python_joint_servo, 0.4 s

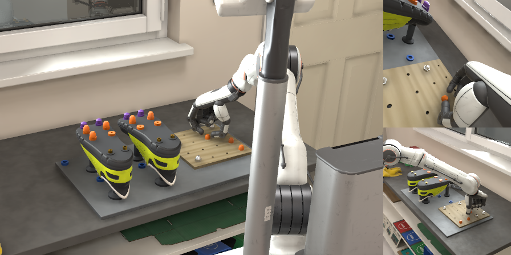R joints 24 41 77 28 58 -100, 744 -169 30, 0 1 -100, 82 57 1, 12, tips 24 43 154, 25 91 157, 9 62 105, -14 57 94, -31 55 85. Torso joints 395. Base. Camera -916 758 981, 80 -42 -44, -45 -89 4
arm.servo_j([0.425, 0.712, 1.343, 0.483, 1.021, -1.742])
arm.gripper.move(0.012)
arm.move_thumb(0.024, 0.043, 0.154)
arm.move_index(0.025, 0.091, 0.157)
arm.move_middle(0.009, 0.062, 0.105)
arm.move_ring(-0.014, 0.057, 0.094)
arm.move_little(-0.031, 0.055, 0.085)
torso.move(0.395)
base.move(0.000, 0.000, 0.000)

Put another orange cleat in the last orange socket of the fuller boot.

arm.servo_j([0.422, 0.715, 1.354, 0.493, 1.003, -1.747])
arm.gripper.move(0.005)
arm.move_thumb(0.024, 0.048, 0.154)
arm.move_index(0.025, 0.085, 0.156)
arm.move_little(-0.030, 0.055, 0.085)
